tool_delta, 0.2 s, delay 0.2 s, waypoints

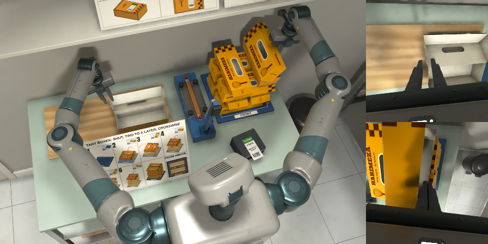R 445 1298 1038, -18 98 -5, 96 19 23, 1. L -296 1439 892, 16 99 3, 91 -16 38, 22. Base. Camera 1578, 3 88 48, 100 -3 0

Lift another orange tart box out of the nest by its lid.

R511495504495500497499 L499501499499500500500 B500500500
